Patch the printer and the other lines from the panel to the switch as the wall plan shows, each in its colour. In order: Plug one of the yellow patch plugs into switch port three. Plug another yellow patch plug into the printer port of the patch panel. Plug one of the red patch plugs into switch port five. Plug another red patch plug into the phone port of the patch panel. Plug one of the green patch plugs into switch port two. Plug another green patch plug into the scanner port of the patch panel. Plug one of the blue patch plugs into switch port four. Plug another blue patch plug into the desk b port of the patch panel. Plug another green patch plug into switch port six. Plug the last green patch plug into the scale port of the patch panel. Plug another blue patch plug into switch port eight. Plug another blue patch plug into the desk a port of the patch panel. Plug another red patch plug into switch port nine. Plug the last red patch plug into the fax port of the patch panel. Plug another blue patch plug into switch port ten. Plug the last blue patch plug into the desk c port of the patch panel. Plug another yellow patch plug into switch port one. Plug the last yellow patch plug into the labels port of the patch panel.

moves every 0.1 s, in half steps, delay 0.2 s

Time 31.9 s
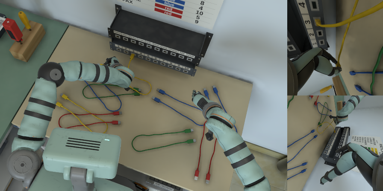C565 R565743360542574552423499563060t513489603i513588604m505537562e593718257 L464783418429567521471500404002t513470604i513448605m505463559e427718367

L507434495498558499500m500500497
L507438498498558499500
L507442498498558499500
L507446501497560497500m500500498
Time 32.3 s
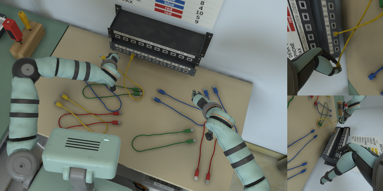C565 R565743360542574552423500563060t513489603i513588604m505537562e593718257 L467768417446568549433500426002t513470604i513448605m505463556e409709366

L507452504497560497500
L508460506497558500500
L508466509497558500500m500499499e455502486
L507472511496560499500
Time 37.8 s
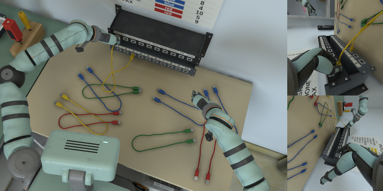C565 R565743359542574552423500563060t513489603i513588604m505537562e593719257 L477753433524573564406502533001t517468604i514448605m505462553e391724368

R491508477500538497500t500512501i500488501 L500500500t500501500i500499500
R491510467500548497500t500513500i500492499 L498500496t500501500i500498500
R492508462501554498500t500512500i500493499 L496498489t500501500i500498500
R492508462501556498500t500512500i500490500 L494494482t500502500i500498500e493492496
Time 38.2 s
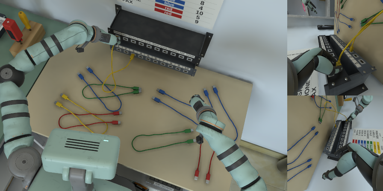C565 R564745355553574541438501579043t513500605i513575606m505537562e593718257 L477753433523573564405502532004t517471604i514446605m505462553e390723368

R493512461501558498500t500512500i500488500 L490482474t499507500i500495500m500501503e488484493
R496516461500558497500t500510500i500488500 L489472470t497508500i499497500m500501506e485480490
R496518461500558497500t500509500i500495500 L489468470t497506500i499499500m500501506
R496522461498558496500t500498500i500498500 L487472471m500500505
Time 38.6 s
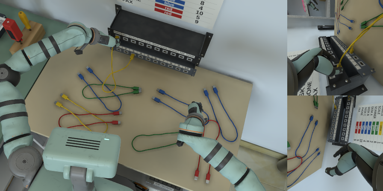C565 R563748347566573516477500597024t513514605i513564606m505537562e592717263 L476751429523573565405502532010t516475604i514443605m505463554e387721366

R499526460498558496500t500506499i500490498m500500499 L480484471500498503500t499500500m500500502
R500526459498558496500t500501500i500497500m501500500 L471492466502494504500t499500500m500500502
R500528459497558497500t500507499i500494499 L449490455500486503500m500500502
R502528457497558497500t501515496i502487496m500500498e460448545 L427488447499480502500
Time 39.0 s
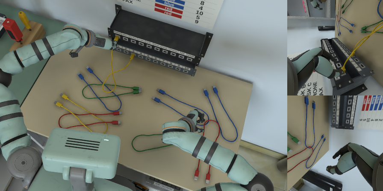C565 R564754337568572486521500598015t513519604i513556605m505537562e589713275 L473747423522573565405501531014t513479604i513442605m505464560e382716363

R503528456497558497500t499500500i500502500m500500501e454442540 L411486445497478500500
R503530456497558497500e448438538 L406486448497478500500m500500501
R504534457497558497500t499492502e445444538 L410488455496478502500
R509536458497560500500t500496501i499504501e454464534 L421490463496478502500
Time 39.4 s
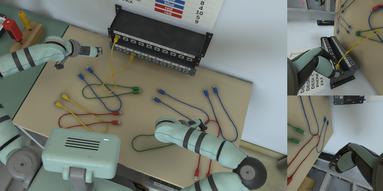C565 R564761327557570458560500580004t513527603i514551604m506537562e582703284 L455745412511573568401500516014t513479604i513442605m505464562e367712352

R509538461497560500500e470486533 L444492474496482502500
R511538462497558500500e482502532 L466494485497486500500
R511540465497558500500e490510528 L485494493
R511540465497558500500e495516525
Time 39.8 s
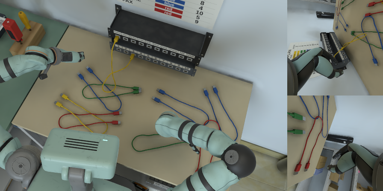C565 R565769318534569436589500546014t512521605i513558605m506537563e572694291 L440743405501574567400500501014t513479604i513442605m506464562e355713340

R510540466498556499500e503522521
R509544471498554499500 L500496497
R507552472499552502500
R508556475499546502500
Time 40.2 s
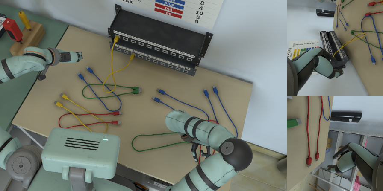C565 R566778311507568427600499509014t512521605i513558605m506537563e571697296 L439743405500574567400500500014t513479604i513442605m506464562e354713338

R508548481500532500500
R506536487500520500500
R501518493500510500500
hold
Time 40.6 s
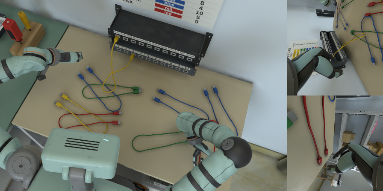C565 R567791306480566428596499473014t512521605i513558605m506537563e574705299 L439743405500574567400500500014t513479604i513442605m506464562e354713338

hold
hold
hold
hold
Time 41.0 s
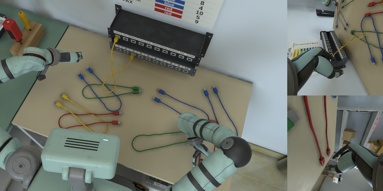C565 R567792306478566428596499471014t512521605i513558605m506537563e575706300 L439743405500574567400500500014t513479604i513442605m506464562e354713338

R501498498 L503498497
R501500498
hold
hold
hold
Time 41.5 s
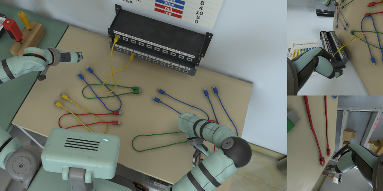C565 R567793306478566428596499471014t512521605i513558605m506537563e575707300 L439743405500574567400500500014t513479604i513442605m506464562e354713338

R501510493e508512499
R499524489502498501500e510522503
R499528486500496500500e505522509
R499526489500496500500t500504500i500497500e505522509
R498520493t500506500i500495500e504518508 L500496497
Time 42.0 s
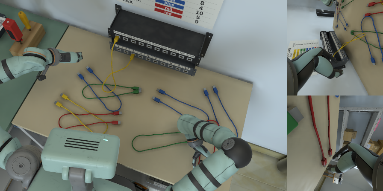C565 R567796305479567429596500471014t512521605i513558605m506537563e576709300 L439743405500574567400500500014t513479604i513442605m506464562e354713338

R498514496i500494500e502514507
R500508497t500505500i500494500
Rt500505500i501494500
Rt500501500i500498500
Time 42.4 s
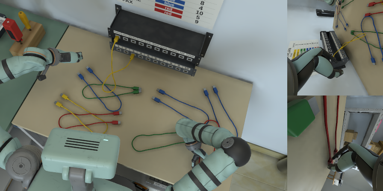C565 R567801303480566428596500473007t513525605i513554606m506537563e577713301 L439743405500574567400500500014t513479604i513442605m506464562e354713338

R500494497t501505498i501494498m500500499
R489476494t502509497i502490496m500500497
R479454493501496498500t502513495i502488495
R466442506501480498500m500500497
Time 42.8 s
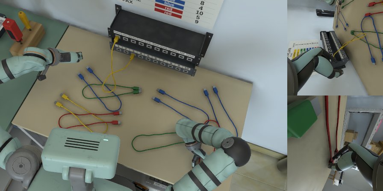C565 R567801303480567428596500473005t512526605i513551606m506537563e577713301 L439743405500574567400500500014t513479604i513442605m506464562e354713338

R454440521500462500500t501513496i502488496m500500497
R451448535500450500500e453468529
R453460544500446500500m500500497
R456468550500444500500
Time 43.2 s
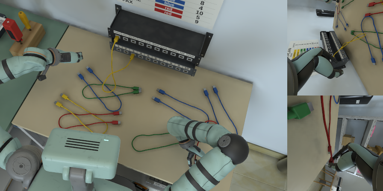C565 R560790305492567427599500489003t513528604i513550605m506537559e571703302 L439743404500574567400500500014t513479604i513442605m506464562e354713338

R457470552502444501500
R455474554500444503500m500500498e448480525
R456476557502444501500e454484521
R456478562502444501500e471500520
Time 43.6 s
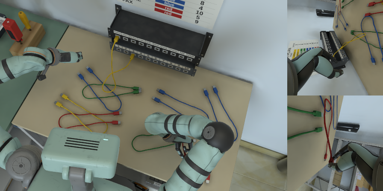C565 R551782317523568430595499531003t513528604i514550605m506537556e560698309 L439743405500574567400500500014t513479604i513442605m506464562e354713338

R457480568502444501500m500500498e482510519
R457482571502444501500e490516518
R457482571502444501500e502524517
R457484574503444503500
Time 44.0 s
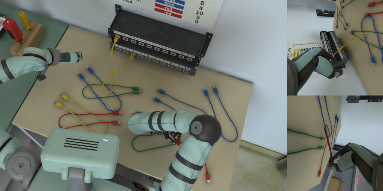C565 R541778332550568447573500569003t513528604i514550605m506537555e551696313 L439743405500574567400500500014t513479604i513442605m506464562e354713338

R460486576502442504500
R463488576500442503500
R462490577502444501500e540574518
R463492579503442503500e547588513
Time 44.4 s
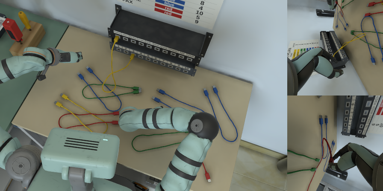C565 R531774350567569473536501593003t513528604i514550605m506537553e552703317 L439743405500574567400500500014t513479604i513442605m506464562e354713338

R468494577502442504500e546592507
R472496575502442501500e541596503
R474496575502442501500
R479498573503442503500
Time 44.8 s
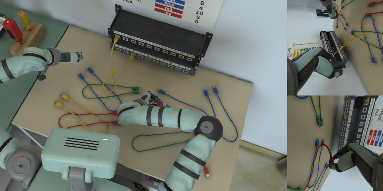C565 R522773369571570504493502600003t513528604i514550605m506537553e560719320 L439743405500574567400500500014t513479604i513442605m506464562e354713338

R480500572503442503500
R481502567500442503500
R485504565500442503500
R489506564500442503500
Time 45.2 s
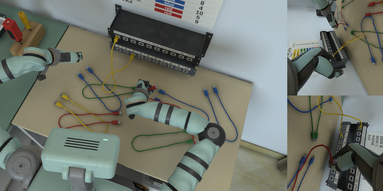C565 R516773387562571533452501588003t513528604i514550605m506537553e566733319 L439743405500574567400500500014t513479604i513442605m506464562e354713338

R492508560500442503500
R494514560500446503500
R499516561500452503500
R504514552502466504500e483506514
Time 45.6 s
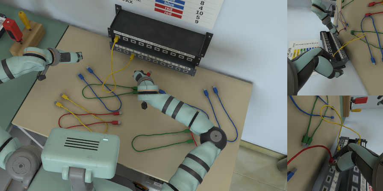C565 R511774402542572555419502559003t512528604i514550605m506537553e568738318 L439743405500574567400500500014t513479604i513442605m506464562e354713338

R505510538503480503500
R505506519502490501500
Rt503511497m500501499
R504498495502500501500
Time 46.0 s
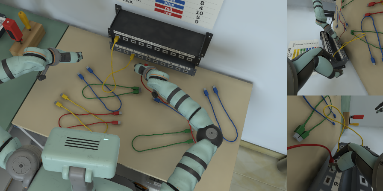C565 R510778414525572565406501535003t512528604i514550605m506537553e565739321 L439743405500574567400500500014t513479604i513442605m506464562e354713338

R504496495
hold
hold
R502496501507500504500
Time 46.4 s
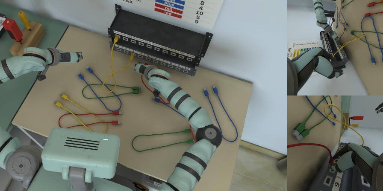C565 R510778415523572565406500534004t513528604i514550605m506538552e565739321 L439743405500574567400500500014t513479604i513442605m506464562e354713338

R502496504515500507500
R503496503511500506500
R503496503
R503496505
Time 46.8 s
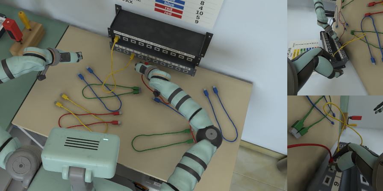C565 R510778416522569569406496534004t513528604i514550605m506538552e566741320 L439743405500574567400500500014t513479604i513442605m506464562e354713338

R502496504
R503496505503500500500
R503498505
R503498503500500500500
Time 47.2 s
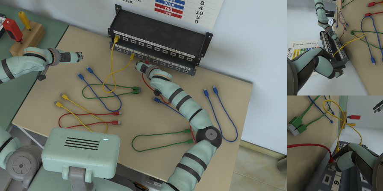C565 R511778417521568570406495533004t513528604i514550605m506538552e565742320 L439743405500574567400500500014t513479604i513442605m506464562e354713338

hold
hold
R504498501t501515495i502485494m500500501
Rt502523490i504477489
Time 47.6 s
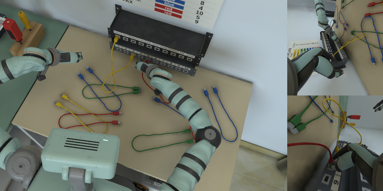C565 R511778418521568570406494533004t514528604i514550605m506538552e565742321 L439743404500574567400500500014t513479604i513442605m506464562e354713338

R507496501t502527488i504474487
R507498504t502527487i505474486
R509498505i505473486
R508498506
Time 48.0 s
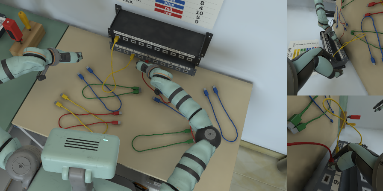C565 R511778418521568570406495533003t514528604i513550605m506538553e565742321 L439743405500574567400500500014t513479604i513442605m506464562e354713338

R509498508
R511498509t503525489i505474487m500500499
R513500513
R513500516t502524489
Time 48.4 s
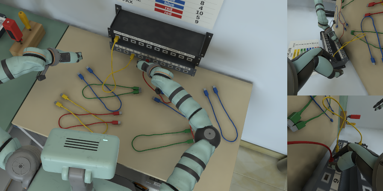C565 R512777419521568570406494533002t514529604i514550605m506538553e564742321 L439743404500574567400500500014t513479604i513442605m506464562e354713338

R514500517i505475488
R515502520
hold
hold
